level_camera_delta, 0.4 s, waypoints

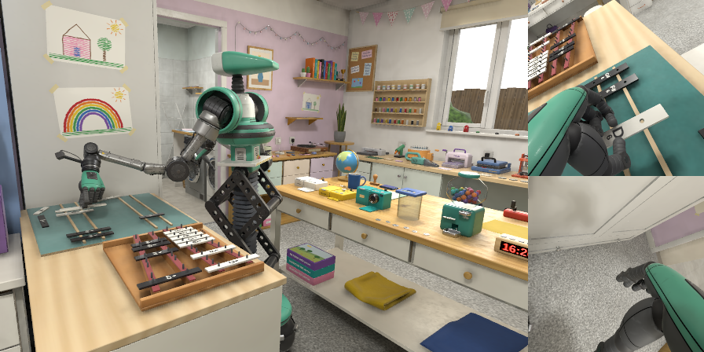R -338 379 1935, 27 96 7, -93 24 27, 96, tips 15 -12 123, 21 106 124, 4 106 125, -13 107 122, -28 104 102. L -641 376 1152, -18 98 -12, -62 -2 79, 8, tips 18 -30 107, 18 -61 108, 7 -44 63, -10 -43 56, -22 -41 51. Base. Camera 442, 1 20 98, 100 -3 0

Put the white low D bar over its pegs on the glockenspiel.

R500500500t500500500 L644486417499501500492t500491495i502511495m500500500r500500499l500500500 B500500500
